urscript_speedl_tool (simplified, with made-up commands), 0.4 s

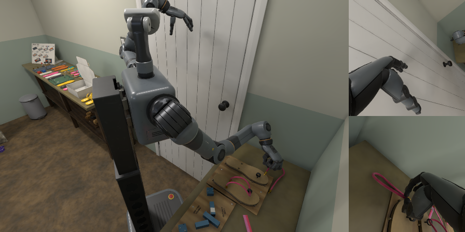R 480 787 597, -17 96 -21, 55 -9 -83, 0, tips 18 35 108, 24 52 110, 6 45 64, -13 42 57. L 32 189 1116, 18 94 27, -98 19 2, 96, tips 17 13 122, 29 -106 123, 6 -107 125, -18 -107 121. Base. Camera 848, -2 58 81, 100 3 0

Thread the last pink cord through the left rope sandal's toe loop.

right: speedl(in_tool([0.003, -0.098, 0.026, -0.08, -0.16, -0.06]), a=5)
right: rq_move(255)
right: set_thumb([0.000, 0.000, 0.000])
right: set_index([0.000, 0.000, 0.000])
right: set_middle([0.000, 0.000, 0.000])
right: set_ring([0.000, 0.000, 0.000])
left: speedl(in_tool([0.000, 0.000, 0.000, 0.00, 0.00, 0.00]), a=5)
left: rq_move(0)
left: set_thumb([0.000, 0.000, 0.000])
left: set_index([0.000, 0.000, 0.000])
left: set_middle([0.000, 0.000, 0.000])
left: set_ring([0.000, 0.000, 0.000])
set_base([0.000, 0.000, 0.000])
